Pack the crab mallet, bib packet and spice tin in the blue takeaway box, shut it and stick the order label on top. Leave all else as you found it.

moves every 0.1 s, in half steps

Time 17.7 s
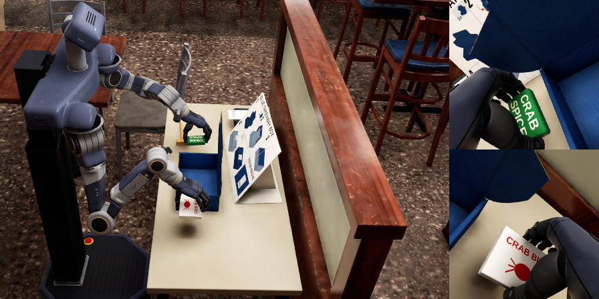C537 R490805567500600500600500503075t515502625i521591625m504592625r488593621l473589609e415811551 L491807662500600500401500488070t516496625i521411625m504410626r488411622l472413609e432785727

L501500382500514500500e588496429
L500498390498514499500e575494429
L498498418498510499500
L498500450500506500500
L499498476
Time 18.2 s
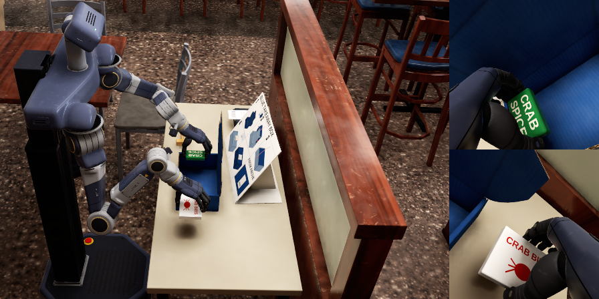C537 R490805567500600500600500503075t515502625i521591625m504592625r488593621l473589609e415811551 L491807640500600500400500497070t516496625i521411625m504410626r488411622l472413609e450784711

L498498493498502499500
hold
hold
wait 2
R497500501
L499500504
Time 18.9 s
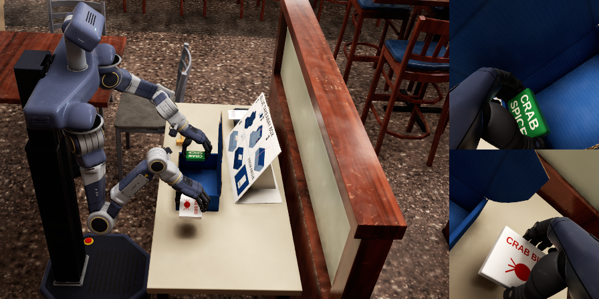C537 R490805567500600500600500503075t515502625i521591625m504592625r488593621l473589609e415811551 L491807639500600500400500497070t516496625i521411625m504410626r488411622l472413609e450784711

R497500501
L497498501
hold
hold
L500512500
